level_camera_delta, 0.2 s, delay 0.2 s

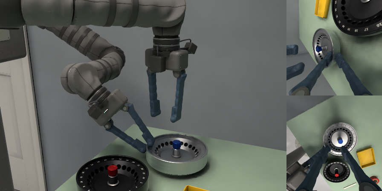R 56 269 683, 1 100 0, 78 -1 -62, 45. L 6 363 694, 71 68 -18, -66 73 18, 12. Camera 407, 0 31 95, 100 0 0

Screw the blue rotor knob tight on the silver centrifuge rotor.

R484456503500500501500 L559501491500500500497
